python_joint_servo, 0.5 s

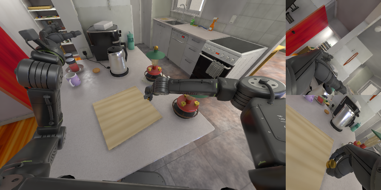R joints 90 28 -103 104 52 -57 65, 542 -15 1021, 0 0 -100, 90 43 0, 22, tips 13 21 105, 20 55 105, 5 56 106, -8 34 49, -18 33 44. L joints 35 34 0 140 -1 -76 119, 518 286 1395, 91 -38 17, -36 -93 -12, 81, tips 13 10 103, 18 -89 104, 3 -89 105, -11 -90 102, -24 -88 86. Torso joints 816. Base. Camera 141 -1 1485, 67 4 -74, 6 -100 0
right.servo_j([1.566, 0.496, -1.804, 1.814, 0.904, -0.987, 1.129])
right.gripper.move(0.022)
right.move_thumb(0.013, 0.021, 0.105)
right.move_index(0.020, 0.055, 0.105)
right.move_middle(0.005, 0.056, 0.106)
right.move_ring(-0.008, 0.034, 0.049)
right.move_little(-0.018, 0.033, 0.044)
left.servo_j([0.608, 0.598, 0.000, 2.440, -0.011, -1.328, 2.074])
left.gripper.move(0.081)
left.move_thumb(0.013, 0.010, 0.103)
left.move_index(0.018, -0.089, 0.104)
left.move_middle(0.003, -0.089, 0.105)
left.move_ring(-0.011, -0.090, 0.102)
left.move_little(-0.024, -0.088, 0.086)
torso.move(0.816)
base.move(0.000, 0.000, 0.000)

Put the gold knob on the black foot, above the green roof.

right.servo_j([1.778, 0.829, -1.744, 1.875, 1.529, -0.880, 0.269])
right.gripper.move(0.007)
right.move_thumb(0.014, 0.037, 0.101)
right.move_index(0.019, 0.049, 0.103)
right.move_middle(0.005, 0.047, 0.102)
right.move_ring(-0.008, 0.034, 0.048)
right.move_little(-0.018, 0.034, 0.044)
left.servo_j([0.612, 0.599, 0.001, 2.438, -0.009, -1.329, 2.073])
torso.move(0.815)
